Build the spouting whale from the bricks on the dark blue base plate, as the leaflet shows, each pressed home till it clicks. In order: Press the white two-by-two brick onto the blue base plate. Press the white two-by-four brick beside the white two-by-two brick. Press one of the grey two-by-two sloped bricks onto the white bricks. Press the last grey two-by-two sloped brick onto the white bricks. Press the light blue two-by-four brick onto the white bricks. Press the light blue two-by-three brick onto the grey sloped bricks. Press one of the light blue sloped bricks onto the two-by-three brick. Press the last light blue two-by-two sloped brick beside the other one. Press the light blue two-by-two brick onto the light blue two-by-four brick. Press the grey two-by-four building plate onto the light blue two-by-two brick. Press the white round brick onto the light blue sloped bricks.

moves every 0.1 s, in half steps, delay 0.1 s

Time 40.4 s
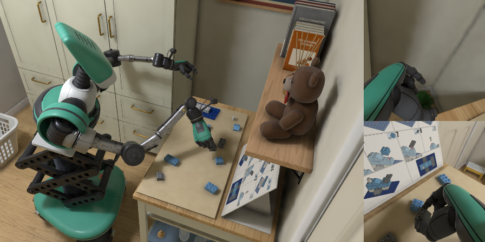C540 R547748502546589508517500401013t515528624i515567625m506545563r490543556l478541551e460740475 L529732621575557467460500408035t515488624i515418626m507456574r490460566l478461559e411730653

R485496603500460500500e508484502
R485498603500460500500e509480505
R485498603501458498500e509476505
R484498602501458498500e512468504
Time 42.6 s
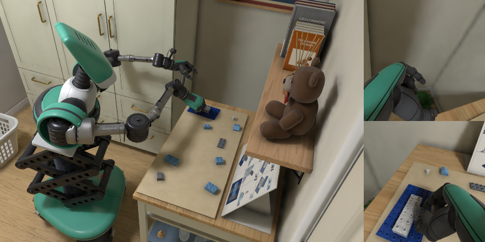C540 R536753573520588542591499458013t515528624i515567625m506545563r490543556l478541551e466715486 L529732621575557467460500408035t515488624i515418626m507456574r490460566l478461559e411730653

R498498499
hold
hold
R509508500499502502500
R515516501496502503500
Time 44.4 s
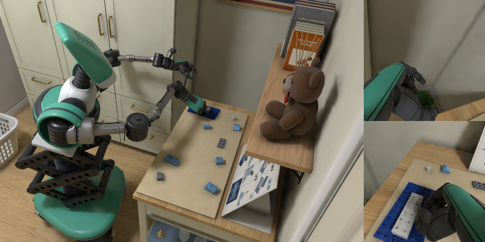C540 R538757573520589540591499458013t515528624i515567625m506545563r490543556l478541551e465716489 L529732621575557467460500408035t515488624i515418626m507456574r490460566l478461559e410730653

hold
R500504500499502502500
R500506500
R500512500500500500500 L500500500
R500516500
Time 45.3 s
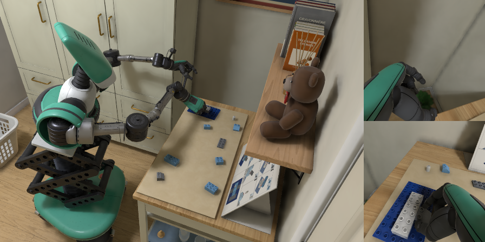C540 R538758573521589540590498457013t516528624i515568625m506545563r490543556l478541551e465717489 L528732621575557467460501408035t515488624i515418626m507456574r490460566l478461559e410730653

Rt504540481
hold
hold
R502512501t502531488i505468487
R502502501t500511497i501488497
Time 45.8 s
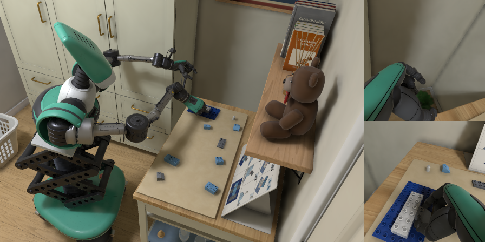C540 R538758573521589540590498457013t517528624i515568625m506545563r490543556l478541551e465717489 L528732621575557467460501408035t515488624i515418626m507456574r490460566l478461559e410730653

R501498503t500499500i500501500
R499494502
Rt501499500i501502500
Rt501499500i501502500
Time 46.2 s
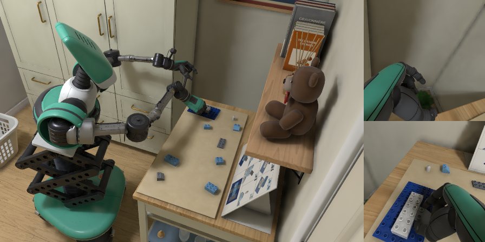C540 R538757573520589540590499457017t516526624i515570625m506545563r490543556l478541551e465717489 L529732621575557467460500408035t515488624i515418626m507456574r490460566l478461559e411730653

R500498500t500494500i500505500m500500502r500499501l500499501 Le500516496
Rt499488500i499510500m500499506r500499502l501498503 Le503532490
Rt499487500i500511500m500500506r500498506l501498505 Le506540485
R497488489500498500500t499492500i500506500m500500506r500499504 L498502483499508502500e506538485
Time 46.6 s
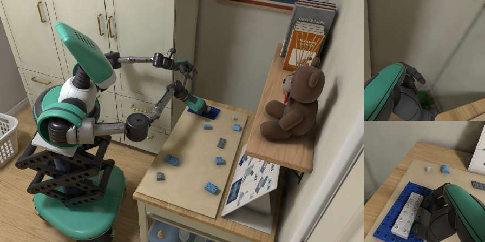C540 R538757573520589540590499457032t516515624i515580626m506544568r490541559l479539554e465717489 L529732621575557467460500408035t515488624i515418626m507456574r490460566l478461559e411735651

R493476474500494500500m500500505e508486462 L492502462501518503500e503522490
R489470443500490500500m500499504r500498503l500500502e513486423 L486504435504532506500
R483470415500484500500r500498503e508492389 L483502410507544508500
R479476397500480500500m500500501r500499503l500500502e498498373 L482504396508552511500
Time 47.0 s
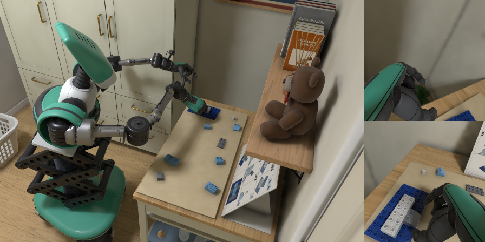C540 R536752563518589541593498463036t515512624i515582626m506543573r490539563l479539557e467715474 L526733608564561454441500419035t515488624i515418626m507456574r490460566l478461559e412736651

R478480394500480500500m500500501l500500502e486500374 L481502393509552509500
R478484394500480500500r500501501e477502378 L481504393509552509500
R478486394500480500500r500501501e467502384 L481506393510552507500e535452507
R478486394502478501500r500501501e458500389 L482506396510552507500e546494490
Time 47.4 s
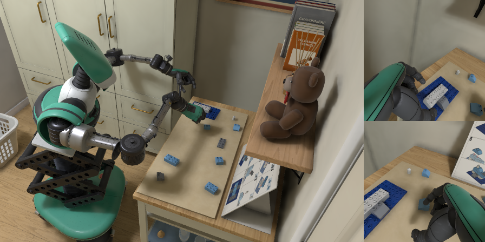C540 R531748541512589543597498477036t515512624i515582626m506543574r490540565l478539559e463715448 L521735585539569439416501446035t515488624i515418626m507456574r490460566l478461559e417726653

R476486393502478501500e448500395 L482504394511552505500
R476490393499478502500e442500403 L482504390510554503500
R478490394499480502500e437500412 L483504388510554503500
R478490394500480500500e434498419 L481504389513552502500
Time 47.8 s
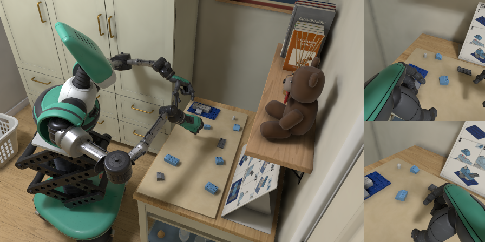C540 R526746519505589545600498492036t515512624i515582626m506543574r490540566l478539559e451714428 L517736562512575435402500482035t515488624i515418626m507456574r490460566l478461559e431735646

R478492394500478500500e430498426 L481506389513552500500
R478490394500478500500e428496434 L481506389512552499500
R478490394500480500500 L481504389512552499500
R478492394499480502500 L479504388511552497500
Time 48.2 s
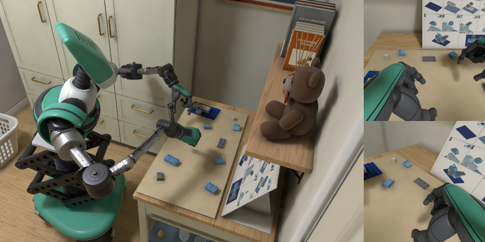C540 R521744496499589545600498507036t515512624i515582626m506543574r490540566l478539559e436714413 L512738539488581443402500521035t515488624i515418626m507456574r490460566l478461559e448741631

R478492394499480502500 L479504388512550495500
R478494394500480500500 L478506390510550494500
R478494394500478500500 L478506390510550494500
R477494396500478500500 L479506388509550491500
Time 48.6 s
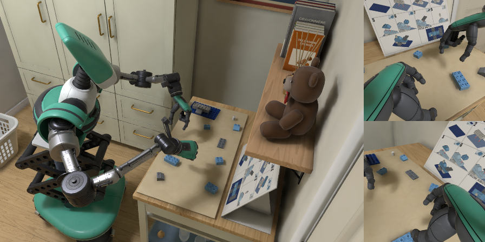C540 R516743474492589544598498522036t515512624i515582626m506543574r490540566l478539559e423714406 L507739515472586458417500555035t515488624i515418626m507456574r490460566l478461559e462741613

R477494396500480500500e456494484 L477506387509550491500
R477496396499480502500e463492488 L476508389507550490500
R477494396499478502500e475492492 L474506388505550489500e531468401
R477496396499478502500 L476510389505550489500e525464398
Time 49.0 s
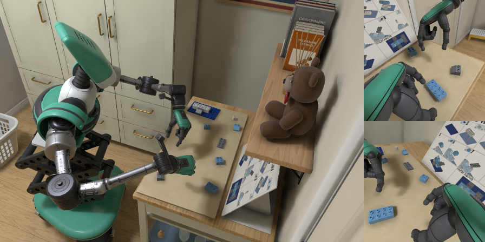C540 R511742452484589543593499536036t515512624i515582626m506543574r490540566l478539559e415713403 L502741492465590476444500583035t515488624i515418626m507456574r490460566l478461559e470736591

R480494395500480500500 L478508390505550487500e516460389
R480496395500480500500 L474508388503550486500e505456386
R477498396498480499500 L474508390502548487500e497440388
R476498398498478499500 L480510413500538491500e493440413
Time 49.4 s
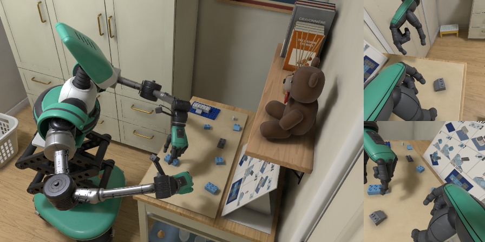C540 R506741429479589540587499549036t515512624i515582626m506543574r490540566l478539559e414712403 L497743469467594493478499598035t515488624i515418626m507456574r490460566l478461559e472725567

R478500399499478502500 L487510446499524493500e492458446
R484504422499484502500 L497506476e494480477
R490506450497490501500
R494504477497494501500 L500498500498500499500
